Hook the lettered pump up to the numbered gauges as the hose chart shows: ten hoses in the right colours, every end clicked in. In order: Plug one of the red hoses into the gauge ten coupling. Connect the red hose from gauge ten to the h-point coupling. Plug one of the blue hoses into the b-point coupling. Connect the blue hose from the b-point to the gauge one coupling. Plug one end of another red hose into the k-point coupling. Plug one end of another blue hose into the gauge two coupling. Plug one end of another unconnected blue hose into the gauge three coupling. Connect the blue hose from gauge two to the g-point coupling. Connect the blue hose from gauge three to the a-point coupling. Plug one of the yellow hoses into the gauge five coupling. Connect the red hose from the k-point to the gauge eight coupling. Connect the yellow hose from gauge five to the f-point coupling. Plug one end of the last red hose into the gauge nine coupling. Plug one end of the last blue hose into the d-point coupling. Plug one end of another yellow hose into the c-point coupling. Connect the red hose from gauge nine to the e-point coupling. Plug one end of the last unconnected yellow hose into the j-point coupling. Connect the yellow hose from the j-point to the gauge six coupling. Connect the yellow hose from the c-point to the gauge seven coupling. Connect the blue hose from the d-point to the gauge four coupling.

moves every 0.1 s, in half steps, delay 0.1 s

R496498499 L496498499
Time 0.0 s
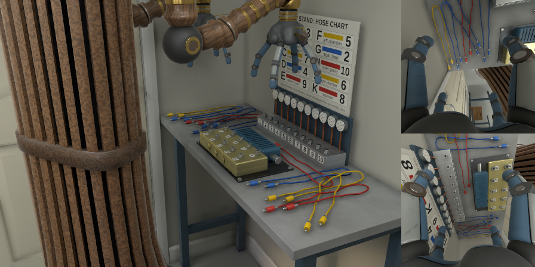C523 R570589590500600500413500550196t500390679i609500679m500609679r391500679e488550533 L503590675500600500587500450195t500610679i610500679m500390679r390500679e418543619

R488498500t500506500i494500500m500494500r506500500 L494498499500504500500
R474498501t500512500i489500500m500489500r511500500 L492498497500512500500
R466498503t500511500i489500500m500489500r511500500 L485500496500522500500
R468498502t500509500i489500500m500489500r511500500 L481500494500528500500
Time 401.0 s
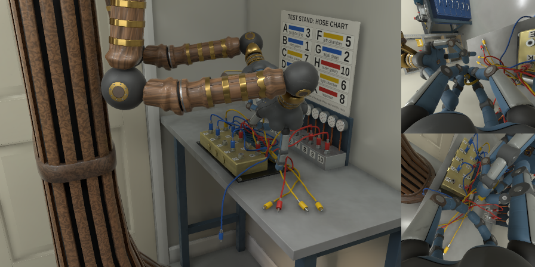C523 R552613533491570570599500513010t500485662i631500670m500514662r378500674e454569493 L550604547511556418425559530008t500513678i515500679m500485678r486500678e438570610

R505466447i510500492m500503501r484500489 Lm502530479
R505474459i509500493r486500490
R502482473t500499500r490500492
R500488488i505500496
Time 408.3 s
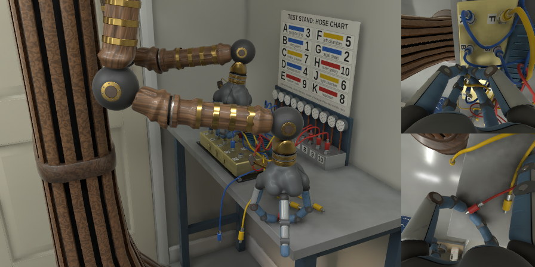C523 R551662486500600500599500490017t500481662i640500663m500518662r354500658e450568490 L520637584479598493536514592008t500513678i514500678m499485678r486500678e432570609

Rt500500501i506500495
Rt500502501m500498501
Rt500504501m500496501 L498506502
Rt500505500 L498510502
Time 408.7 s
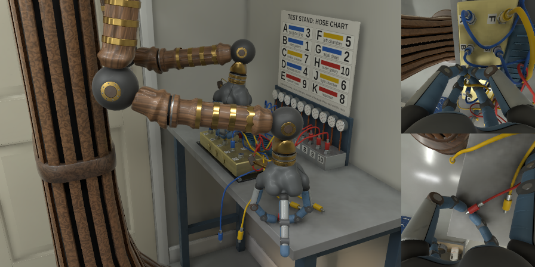C523 R551662486500600500599500489016t500482663i644500659m500518663r354500658e449568490 L520637584479598493536514592008t500513678i514500678m499485678r486500678e432570609

Rt500505500m500495500 L498512502
Rt500501500m500499500 L498514502
Rt500506495i498500501m500489492r503500503 L498516502
Rt500512489i495500504m500481483r508500506 L498516502
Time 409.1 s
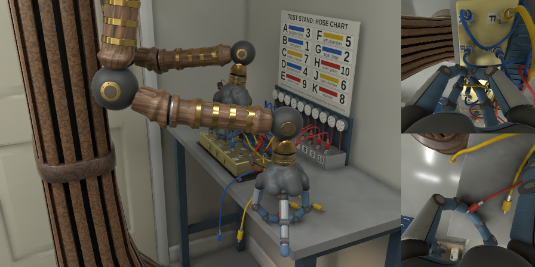C523 R551662486500600500599500489007t500487663i646500658m500514663r354500658e450568490 L520638584479598493536514592008t500513678i514500678m500485678r486500678e432570609

Rt500517485i492500506m500475477
Rt500516487i492500506m500477480r508500506
Rt500514489i492500506r508500506
Rt500511492i492500506m500482485r508500505
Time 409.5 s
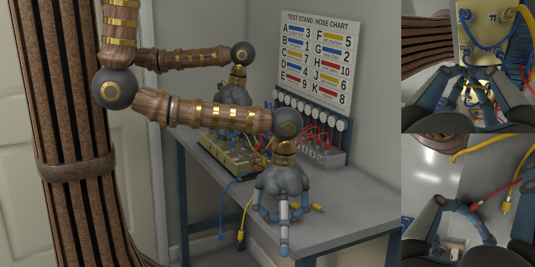C523 R551662486500600500599500489000t500491659i638500663m500509659r363500665e450568490 L520639584479598493536514592008t500513678i514499678m500485678r487499678e432570609

Rt500512491i492500505m500481484r508500505
Rt500514489i492500505m500478481r508500505 L498508502
Rt500515488i492500505m500477479r508500505 L498502502
Ri492500505r509500505 L498498502
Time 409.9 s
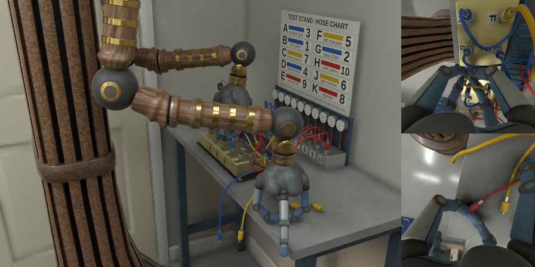C523 R551662486500600501599500489000t500491660i635500666m500509660r373500671e450568490 L520639584479598493536514592008t500513678i514499678m500485678r486499678e432570609

Rt500515487i492500505m500476478r509500504 L498496502
Ri492500505r507500503
L498496502
hold
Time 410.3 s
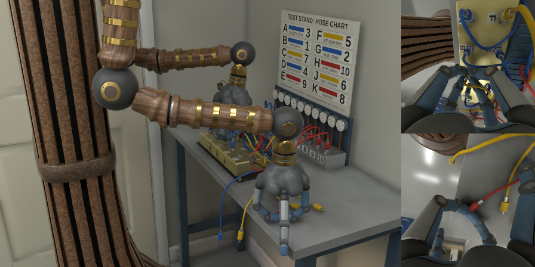C523 R551662486500600501599500490000t500491660i633500667m500509660r383500676e449568490 L520639584479598493536514592008t500513678i514500678m499485678r486500678e432570609

Ri492500505
hold
hold
hold
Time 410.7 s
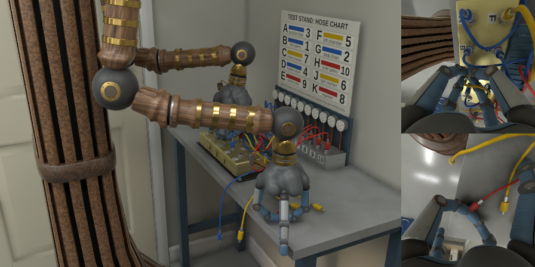C523 R551662486500600502599500490000t500491660i633500667m500509660r384500676e449568490 L520639584479598493536514592008t500513678i514500678m499485678r486500678e432570609

hold
hold
hold
hold
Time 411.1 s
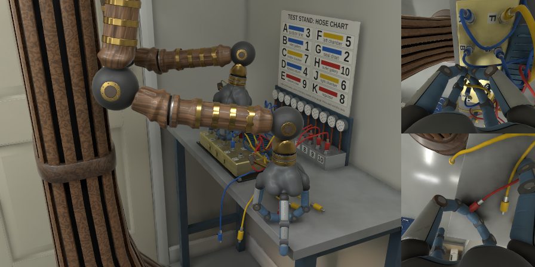C523 R551662486500600502599500490000t500491660i633500667m500509660r384500676e449568490 L520639584479598493536514592008t500513678i514500678m499485678r486500678e432570609

hold
hold
hold
R496496499 Lm501540468r539500468
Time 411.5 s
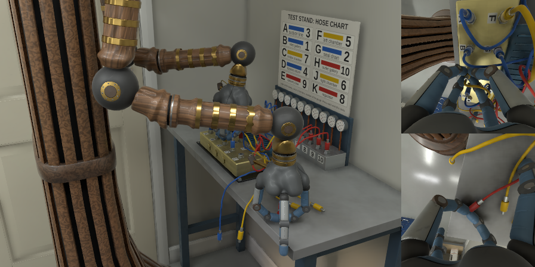C523 R551662486500600502599500489000t500491660i633500667m500509660r384500676e449568490 L520639584479598493536514592008t500513678i514500678m499485678r486500678e432570609

R496486499 Lt500481486i470500477m501530477r529500478
R496472503t500516487i492500505r501500501 L498498502t500503496i496500493m501504493r503500493
R497456506498498500500t500513490i492500505m500480483r503500501 Lt500518500i518500500m501483500r482500500
R494440515502498500500t500510493i491500504m500485488r506500503 L498494502t500518500i523500501m501478501r477500501
